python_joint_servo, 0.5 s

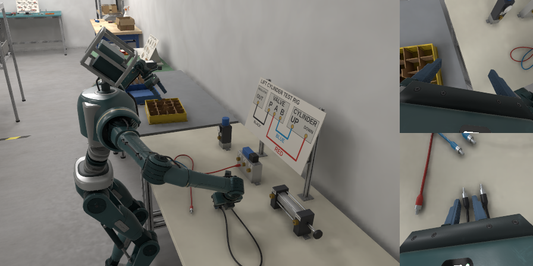R joints 80 79 -102 75 -50 75 -105, 403 -450 16, 0 58 -81, 100 -1 -1, 27. L joints 2 64 36 129 -91 99 2, 370 359 233, 52 -28 -80, -48 -88 -1, 110. Torso joints 386. Base. Camera -82 -1496 907, 31 84 -44, 94 -34 1
right.servo_j([1.399, 1.382, -1.780, 1.317, -0.864, 1.312, -1.833])
right.gripper.move(0.027)
left.servo_j([0.041, 1.124, 0.625, 2.258, -1.580, 1.721, 0.037])
left.gripper.move(0.110)
torso.move(0.386)
base.move(0.000, 0.000, 0.000)

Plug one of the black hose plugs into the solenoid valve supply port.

right.servo_j([1.388, 1.377, -1.782, 1.315, -0.863, 1.299, -1.838])
right.gripper.move(0.000)
left.servo_j([0.043, 1.128, 0.621, 2.258, -1.579, 1.719, 0.039])
